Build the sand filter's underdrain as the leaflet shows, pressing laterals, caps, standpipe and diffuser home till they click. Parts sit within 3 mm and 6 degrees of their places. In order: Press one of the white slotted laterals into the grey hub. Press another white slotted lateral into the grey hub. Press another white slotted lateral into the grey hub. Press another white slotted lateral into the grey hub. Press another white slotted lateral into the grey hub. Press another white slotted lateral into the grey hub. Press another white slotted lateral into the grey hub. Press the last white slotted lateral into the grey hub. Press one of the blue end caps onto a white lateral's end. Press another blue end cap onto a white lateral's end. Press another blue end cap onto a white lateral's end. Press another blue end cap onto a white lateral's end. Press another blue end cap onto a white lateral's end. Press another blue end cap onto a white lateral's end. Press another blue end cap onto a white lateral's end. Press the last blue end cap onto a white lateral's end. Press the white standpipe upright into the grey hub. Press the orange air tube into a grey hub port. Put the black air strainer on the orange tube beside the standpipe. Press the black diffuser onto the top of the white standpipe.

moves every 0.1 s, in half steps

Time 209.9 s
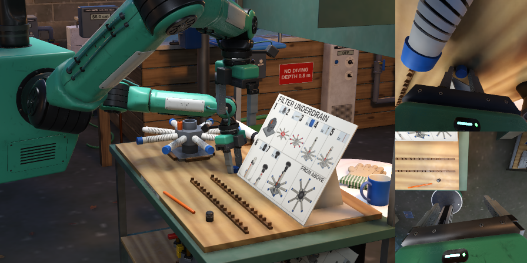C516 R523583582499600500553500415110e487508498 L531662713515598486566500576027e430599722

hold
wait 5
L497498502
L495498503
hold
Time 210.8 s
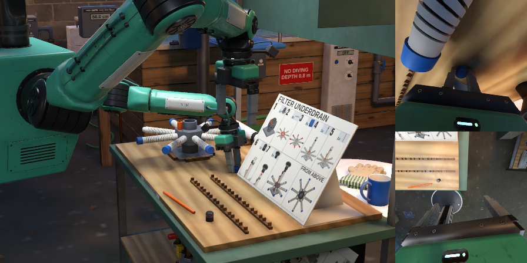C516 R523583582499600500553500415110e487508498 L531662713515598486566500576026e430599722

hold
hold
L497486499
L497474499
L494454506499504498500
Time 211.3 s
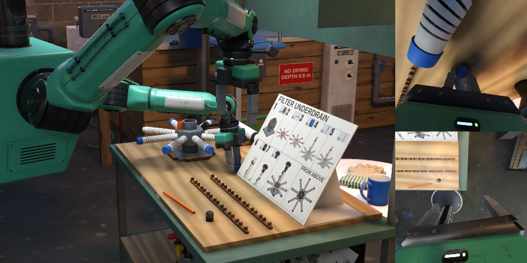C516 R523583582499600500553500415110e487508498 L531660713515598486566500576026e429598723

L489438512501508497500
L477430531505520492500
L464430548507532489500
L453426568509544485500
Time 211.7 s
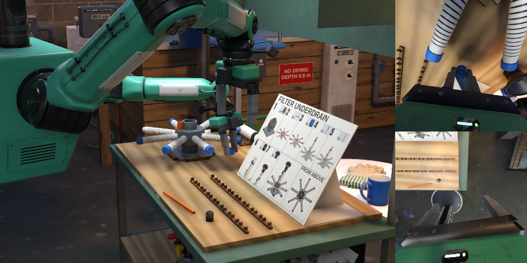C516 R523583582499600500553501415110e487508498 L527645719519597487576494565026e423593731

L446420576509552480500
L441416582509556477500
L435420581508558476500
L427430579507556474500
